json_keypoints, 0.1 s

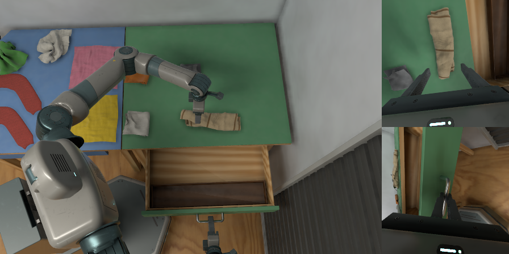R 445 -258 727, 35 71 -61, -26 -55 -79, 12. L 612 187 943, 0 -1 -100, -52 -85 0, 100. Base. Camera 298 -313 2357, 16 30 -94, 88 -47 1
{"right": {"points": [402.7, -343.7, 800.6, 448.7, -249.6, 739.9, 440.5, -267.2, 714.8]}, "left": {"points": [611.2, 188.0, 1063.4, 580.4, 136.3, 943.6, 642.8, 238.5, 943.2]}, "base": [0.0, 0.0, 0.000]}

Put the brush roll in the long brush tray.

{"right": {"points": [399.6, -349.6, 801.6, 444.4, -257.5, 737.8, 437.6, -271.9, 717.4]}, "left": {"points": [611.0, 188.0, 1063.7, 580.1, 136.3, 943.8, 642.6, 238.5, 943.5]}}
